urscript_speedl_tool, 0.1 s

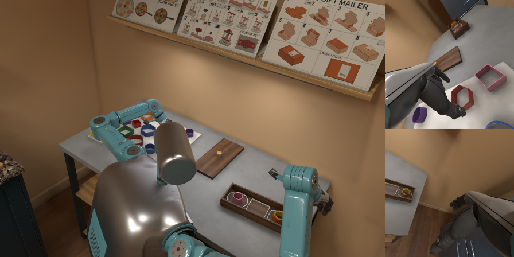R 377 720 637, 0 100 0, 89 0 45, 96, tips 15 -12 123, 21 106 124, 4 106 125. L -58 1035 1380, 0 100 0, -96 0 28, 50, tips 15 -2 125, 15 -91 125, 6 -43 74. Base. Camera 1110, 3 56 83, 100 -6 0

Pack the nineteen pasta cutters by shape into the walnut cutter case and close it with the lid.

speedl(in_tool([0.000, 0.000, 0.000, 0.00, 0.00, 0.00]), a=5) # right
rq_move(0) # right
set_thumb([0.000, 0.000, 0.000]) # right
set_index([0.000, 0.000, 0.000]) # right
set_middle([0.000, 0.000, 0.000]) # right
speedl(in_tool([0.000, -0.002, 0.025, 0.00, 0.00, 0.00]), a=5) # left
rq_move(122) # left
set_thumb([0.000, 0.000, 0.000]) # left
set_index([0.000, 0.000, 0.000]) # left
set_middle([0.000, 0.000, 0.000]) # left
set_base([0.000, 0.000, 0.00])
